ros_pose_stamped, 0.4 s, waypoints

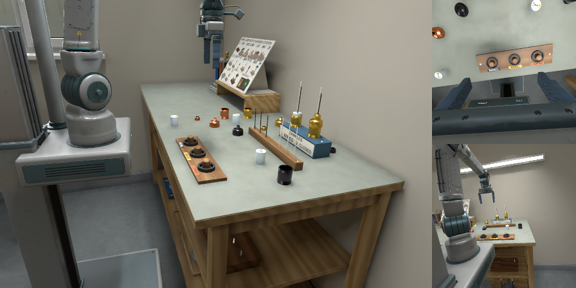R 447 -10 320, 0 0 -100, 0 -100 0, 110. Base. Camera 216 -931 432, 25 89 -39, 97 -26 2
pose: {position: {x: 0.4466, y: -0.0100, z: 0.3197}, orientation: {x: -1.000, y: 0.000, z: 0.000, w: 0.000}}
gripper: {position: 0.1100}
base: {forward: 0.0000, left: 0.0000, turn_left: 0.000}

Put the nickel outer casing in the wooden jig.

pose: {position: {x: 0.4982, y: -0.0860, z: 0.2558}, orientation: {x: -1.000, y: -0.009, z: 0.001, w: 0.001}}
